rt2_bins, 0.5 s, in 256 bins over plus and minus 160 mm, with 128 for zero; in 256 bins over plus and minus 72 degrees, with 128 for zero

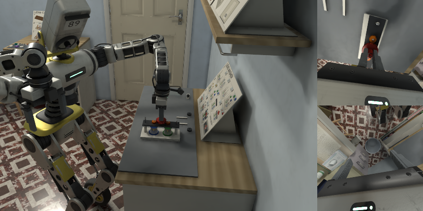R 278 -292 1080, 0 0 -100, 0 100 0, 110. L 436 183 877, 0 0 -100, 41 -91 0, 15. Base. Camera 922 -746 1539, -41 76 -50, 87 49 2

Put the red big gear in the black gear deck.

0 128 128 128 128 128 128 0 128 128 119 128 128 128 236 128 128 128
